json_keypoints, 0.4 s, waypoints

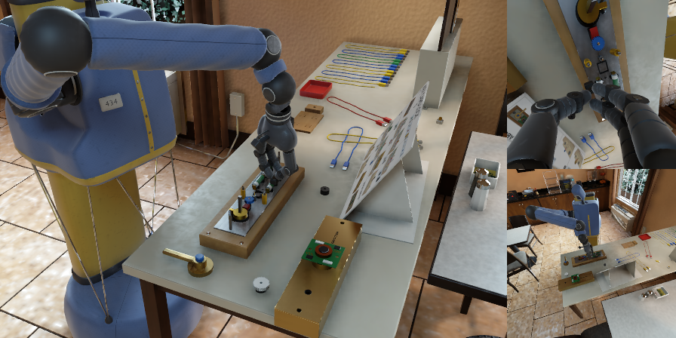R 671 87 119, -15 17 -97, -98 9 17, 0, tips 0 -12 175, 15 10 178, -15 7 177. Base. Camera 1389 -782 816, -58 63 -52, 74 67 -1
{"arm": {"points": [689.0, 66.8, 235.7, 680.3, 86.0, 117.1, 660.7, 87.7, 120.5], "thumb": [0.0, -11.5, 175.4], "index": [15.2, 10.2, 177.9], "middle": [-15.2, 7.1, 176.5]}, "base": [0.0, 0.0, 0.000]}

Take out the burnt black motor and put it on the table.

{"arm": {"points": [763.4, 111.4, 212.6, 755.1, 131.7, 94.2, 735.3, 133.3, 97.6], "thumb": [0.0, -10.1, 174.8], "index": [15.2, 8.5, 177.7], "middle": [-15.2, 7.2, 176.5]}, "base": [0.2, 0.4, 0.000]}
